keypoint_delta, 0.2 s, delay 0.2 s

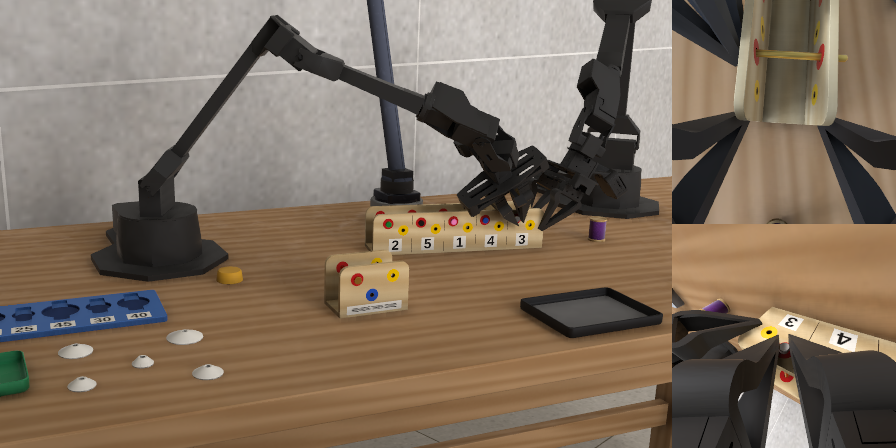R 309 346 1336, 39 78 49, -83 53 -16, 8. L 356 364 1384, -47 87 -11, -20 1 98, 60. Camera 404, 0 26 97, 100 -1 0

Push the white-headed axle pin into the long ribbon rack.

R503500490491505501505496504 L500500500502500490498500509
